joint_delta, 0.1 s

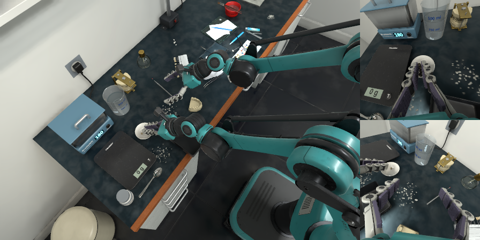R joints -8 48 126 32 49 137, 804 25 125, 60 48 -64, 62 -78 0, 102. L joints -4 46 142 156 -44 31, 778 195 69, 73 23 -64, 29 -96 0, 9. Torso joints 82. Camera 415 401 887, 30 -34 -89, -80 -60 -4

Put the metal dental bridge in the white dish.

L498499502507502491499
